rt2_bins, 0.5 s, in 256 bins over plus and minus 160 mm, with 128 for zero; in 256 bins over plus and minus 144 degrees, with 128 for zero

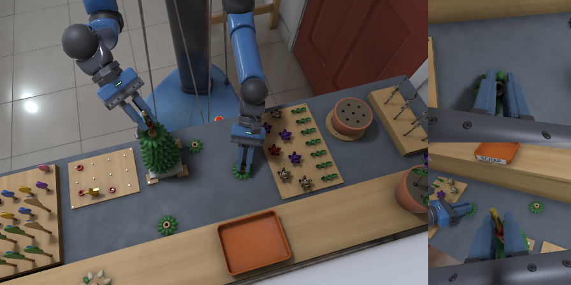R 527 29 247, 48 64 -60, 80 -60 0, 16. L 526 270 24, 80 -3 -60, -4 -100 0, 16. Base. Camera 867 241 883, -43 -7 -90, -12 99 -2

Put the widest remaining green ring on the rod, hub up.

0 129 128 107 128 128 128 178 127 128 128 128 128 128 255 128 128 128
